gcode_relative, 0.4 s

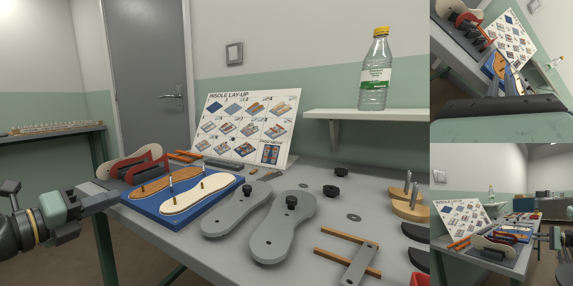R 355 421 16, 100 -2 -4, 2 -58 81, 11. Base. Camera 171 -1 222, 78 58 -22, 59 -81 -3

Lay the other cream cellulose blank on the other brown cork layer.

G91 G1 X1.4 Y87.3 Z-0.6 A25.6 B-2.1 C-0.1 S11.3
